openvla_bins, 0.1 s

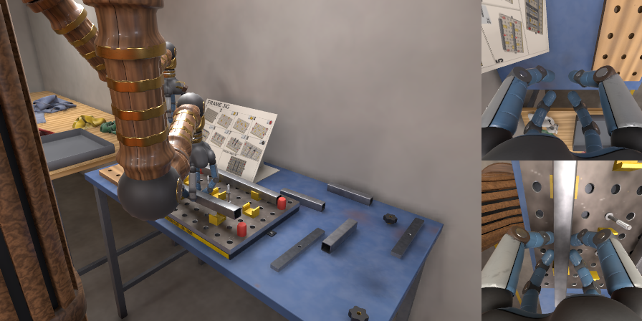R -146 104 1037, -1 92 40, 100 -2 8, 36, tips 0 -30 178, 27 5 177, 5 26 176, -26 -5 176. L -312 -196 1455, -1 92 39, 5 39 -92, 42, tips 0 31 179, 31 0 179, 0 -30 179, -31 0 179. Base. Camera 1454, 1 -92 -39

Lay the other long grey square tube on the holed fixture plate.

128 131 129 128 128 128 28 128 128 128 128 128 128 128 128 128 128 128 128 128 128 128 128 128 128 55 128 128 128 128 128 128 128 128 128 128 128 128 128 128 128
